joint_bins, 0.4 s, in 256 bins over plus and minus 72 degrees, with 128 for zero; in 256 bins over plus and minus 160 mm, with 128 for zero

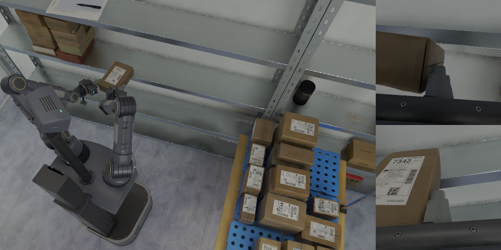R joints -34 45 11 113 50 -57 138, 532 77 1087, 93 14 -35, 13 -99 -5, 0. L joints 46 18 39 136 -11 -36 -23, 504 225 1089, 92 -19 -34, 17 98 -7, 0. Torso joints 576. Base. Camera -309 -713 2583, 45 19 -87, 42 -91 2

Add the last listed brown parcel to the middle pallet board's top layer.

128 128 128 128 128 128 128 3 128 128 128 128 128 128 128 1 128 135 116 123
